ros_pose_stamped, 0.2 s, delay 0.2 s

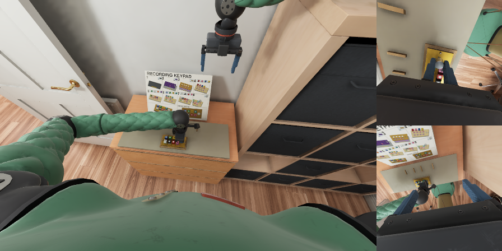R 637 -61 461, 0 0 -100, 0 -100 0, 110. L 507 84 66, 0 0 -100, -100 3 0, 20. Camera 134 8 804, 54 5 -84, 10 -100 0
right_pose: {position: {x: 0.6372, y: -0.0612, z: 0.4605}, orientation: {x: 1.000, y: 0.000, z: -0.001, w: 0.000}}
right_gripper: {position: 0.1100}
left_pose: {position: {x: 0.5075, y: 0.0836, z: 0.0663}, orientation: {x: -0.698, y: 0.716, z: -0.001, w: 0.003}}
left_gripper: {position: 0.0199}

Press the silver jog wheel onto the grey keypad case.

right_pose: {position: {x: 0.6371, y: -0.0613, z: 0.4606}, orientation: {x: 1.000, y: 0.000, z: -0.001, w: 0.000}}
left_pose: {position: {x: 0.5073, y: 0.0836, z: 0.0606}, orientation: {x: -0.698, y: 0.717, z: -0.001, w: 0.003}}
left_gripper: {position: 0.0099}
